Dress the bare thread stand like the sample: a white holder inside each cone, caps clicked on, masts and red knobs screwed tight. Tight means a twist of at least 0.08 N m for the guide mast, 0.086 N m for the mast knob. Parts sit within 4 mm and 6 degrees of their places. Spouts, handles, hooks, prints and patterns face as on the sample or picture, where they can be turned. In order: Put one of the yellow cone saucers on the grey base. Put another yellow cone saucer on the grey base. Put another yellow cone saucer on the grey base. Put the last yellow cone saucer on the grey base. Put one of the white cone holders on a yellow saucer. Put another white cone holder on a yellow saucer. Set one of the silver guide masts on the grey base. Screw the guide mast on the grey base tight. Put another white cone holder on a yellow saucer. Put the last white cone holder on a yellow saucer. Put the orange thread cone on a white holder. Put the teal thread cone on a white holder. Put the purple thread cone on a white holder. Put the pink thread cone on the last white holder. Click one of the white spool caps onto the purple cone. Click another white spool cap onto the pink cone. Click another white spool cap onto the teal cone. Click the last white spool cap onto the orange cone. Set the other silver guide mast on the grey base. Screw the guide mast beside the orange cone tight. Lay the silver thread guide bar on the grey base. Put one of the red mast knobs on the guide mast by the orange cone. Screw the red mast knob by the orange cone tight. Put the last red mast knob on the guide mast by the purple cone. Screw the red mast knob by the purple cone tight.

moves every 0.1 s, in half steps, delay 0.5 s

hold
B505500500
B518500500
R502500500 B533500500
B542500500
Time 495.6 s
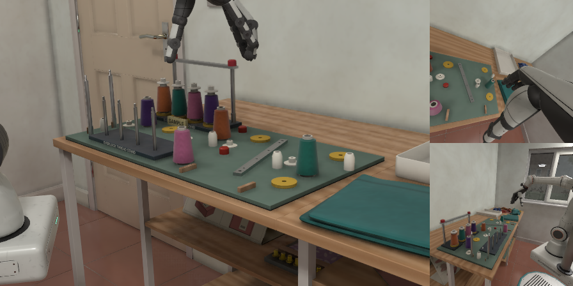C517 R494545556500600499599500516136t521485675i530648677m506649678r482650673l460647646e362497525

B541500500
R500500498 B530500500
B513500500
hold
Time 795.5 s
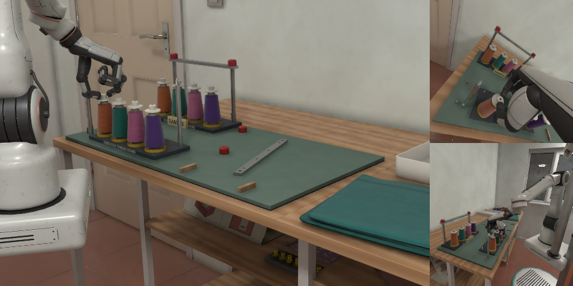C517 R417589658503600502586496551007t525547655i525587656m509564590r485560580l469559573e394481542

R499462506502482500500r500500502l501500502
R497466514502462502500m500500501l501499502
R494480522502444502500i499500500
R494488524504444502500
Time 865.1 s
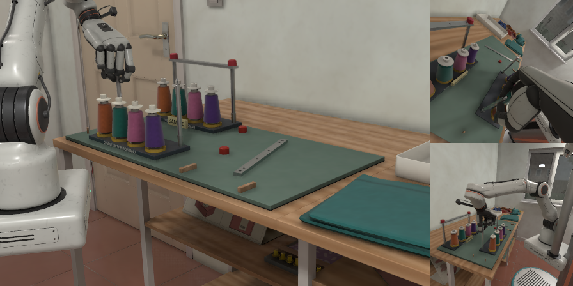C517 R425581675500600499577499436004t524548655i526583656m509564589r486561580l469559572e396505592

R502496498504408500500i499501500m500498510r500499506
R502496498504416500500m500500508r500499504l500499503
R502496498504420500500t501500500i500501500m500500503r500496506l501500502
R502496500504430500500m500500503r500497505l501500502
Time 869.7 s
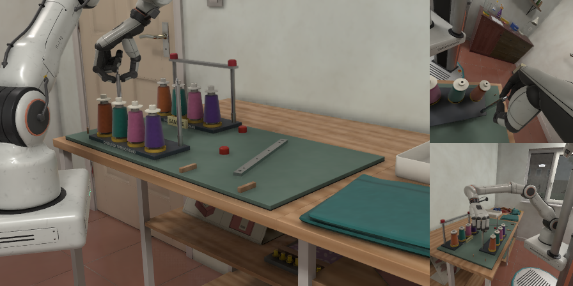C517 R424581677500600499401500484000t524549654i526579657m509561605r486557593l470556584e418509592

R500496496500508500500m500500496r500501496l500501497
R500496496502520500500m500500496r499501496l500501497
R500496496502540498500m500501496r499501497l500501497
R502496496502560498500
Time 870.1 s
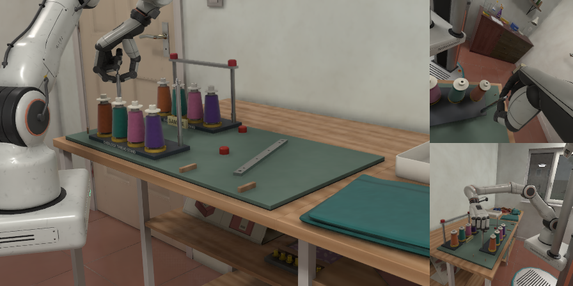C517 R424581677500600499401500484000t525551654i527579656m509561598r486557587l470557578e418509592

R502496498502570500500m500502498r500502498l500501498
R502496498502574500500
R502496496502576498500
R502496496504576498500t506514493m500501499r499502499
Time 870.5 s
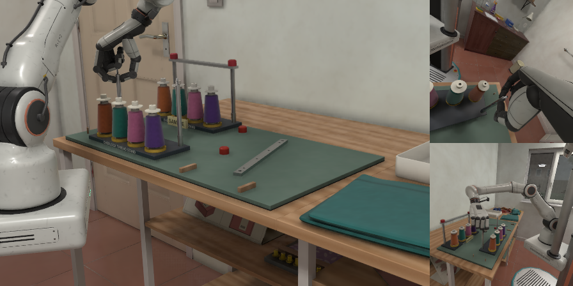C517 R424581677500600499400500496000t524551654i528579657m509561592r486557582l470558574e418507590

R502496496504576498500
R503494494504562498500
R501494494504532498500
hold
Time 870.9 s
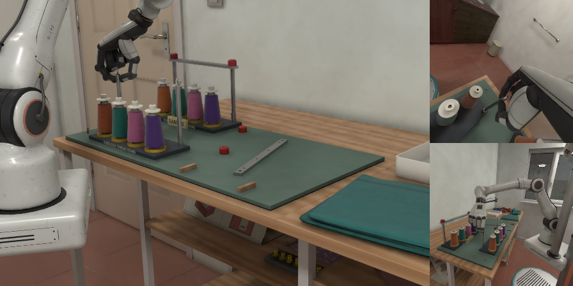C517 R425581677500600498411501546000t521552654i528578657m509564590r486559580l469559572e416497578

Rt509514493
hold
R500496498t505508497i500492496
R500496498500500498500t500501500i500499500
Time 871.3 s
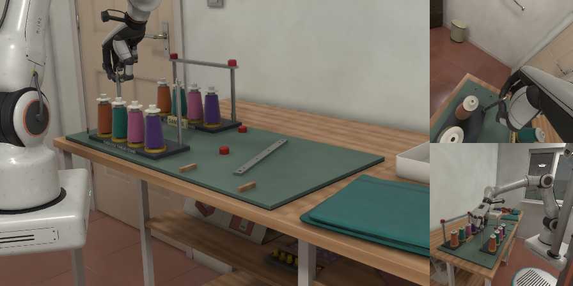C517 R425581677499600499442500582000t520552654i528578657m509564589r485561580l469559572e409488564

Rt499499500i500501500
Rt500499500i501501500
R500498498500498500500t500498499i500502499
R500498498500494500500t501497499i500502499
R498498498500476500500t501496499i500503499
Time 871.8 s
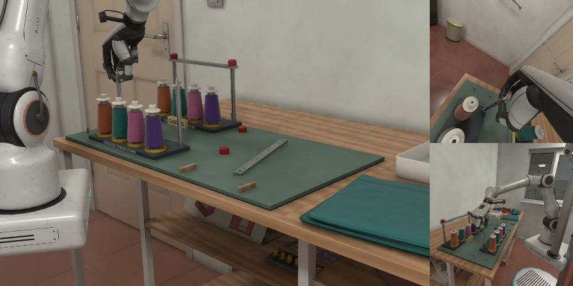C517 R425581677499600500443500582000t520552654i528578657m509564589r485561580l469559572e409487562

R496498498500444500500t500499500i500502500
R498500500500420500500t501501500i499503500m500499505r500499502l501498503
R498500500500412500500t503501501i498502500m500498510r501499505l500498505
R496500500498416502500m500497511r501498505l501496506
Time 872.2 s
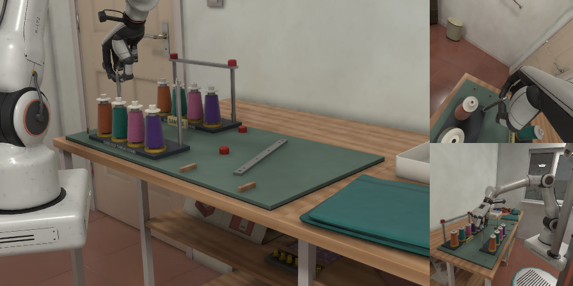C517 R426581677500600500442500582002t519550654i528581657m509564589r485561580l469559572e409487562

R496500500496448502500t503500501m499499509r501498509l500498507
R498500500496480502500i499500500m499500506l500500505
Rr499499506l500501504
Rm500500502
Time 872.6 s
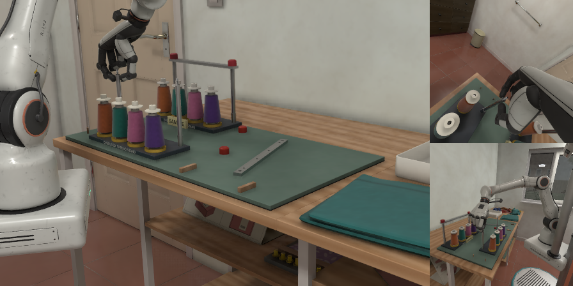C517 R425581677501600500417501556005t520547654i528584657m509564590r485560580l469559573e413492571

Rt500503500i500497500m500500502r499500502l501499503
Rt500505500i500495500
Rt500501500r500500501
Rt501499500i501495500
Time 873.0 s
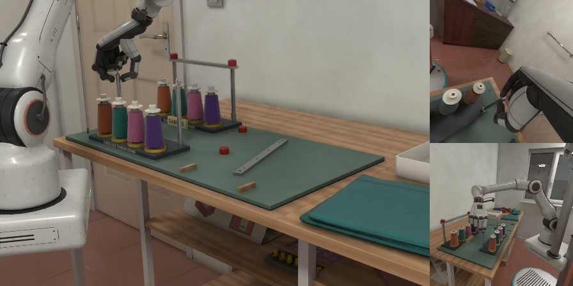C517 R425581677501600500402501518004t524548655i526585656m509562603r487557590l469556581e417500582

Ri501495500
Ri500495500
Rt500505498i500497498m500501499r500500499l500500499
Rt501513494i502490493m500500496r500501496l501501497
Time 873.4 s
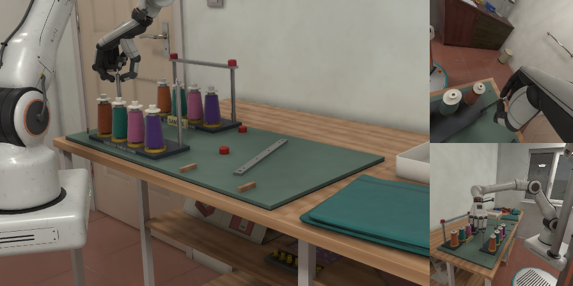C517 R425581677500600500402500518002t524550655i525584657m509561605r486557593l470555585e417501583

Rt502520490i503484489m500500495r500500496l501501496
Rt503520490i504482489m500500495r500500496l501501496
Rt503520490m500500495r500500496l501501496
Ri504482489m500500496r500500496
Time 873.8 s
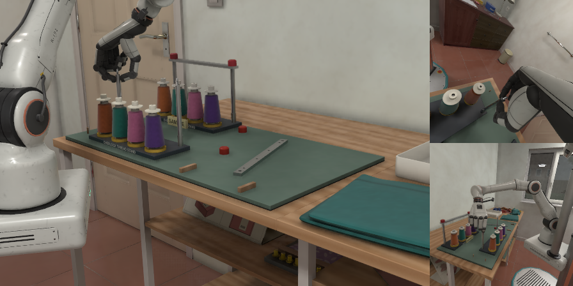C517 R424581677500600499402500518001t524548655i526579658m509561605r486557594l470555585e417501583

R500496496500502500500m500500496r500501496l501501497
R500496496500504500500m500500496r500501496l500501497
R500496498500510500500m500500496r500501496l500501497
R500496498500528498500m500500496r500501496l500501497
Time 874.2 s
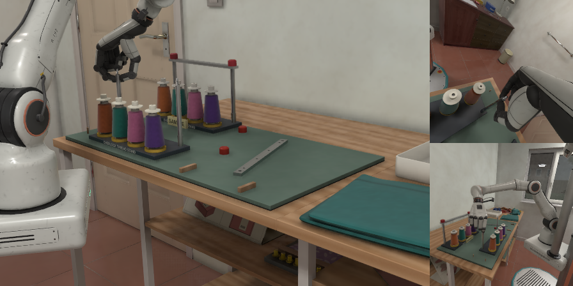C517 R425581677500600499402500518000t524551654i526578656m509562599r486557589l470556580e417501583

R502496496502546498500
R502496496502558498500m500501497r499502498l500501498
R502496496502564498500
R502496496502566498500
